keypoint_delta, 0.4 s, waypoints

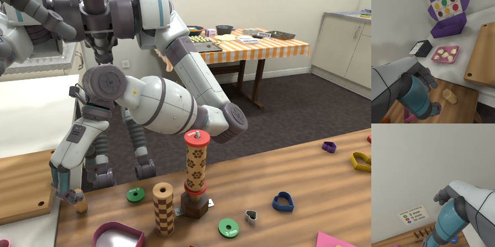R -199 72 323, 77 63 -11, -11 -4 -99, 119, tips 21 -14 152, 30 130 154, 6 130 155. L -246 431 401, 0 100 0, 37 0 93, 37, tips 21 -29 153, 33 -87 155, 9 -87 154. Camera 539, 0 54 84, 100 -1 0

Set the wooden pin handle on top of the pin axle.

R500500500 L478519508501500502501499493t500500500i500500500m500500500
